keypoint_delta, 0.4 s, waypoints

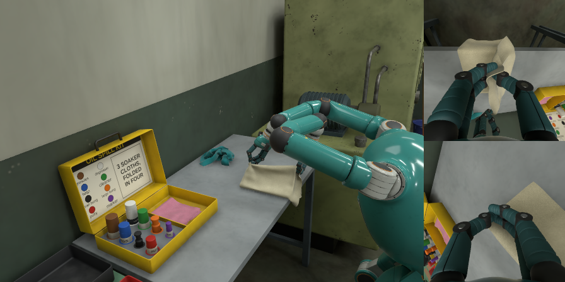R 149 683 1445, -51 85 13, 84 47 25, 0, tips 0 -2 143, 12 -2 144, -12 4 147. L 345 682 1320, -30 95 0, -50 -16 -85, 0, tips 0 1 145, 12 -3 146, -12 -2 147. Base. Camera 1643, -2 37 93, 100 6 0

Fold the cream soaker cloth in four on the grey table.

R508517520502501496502501496t500526481i500482489m500473484 L508517519504501497504501496t500469477i500526484m500526484
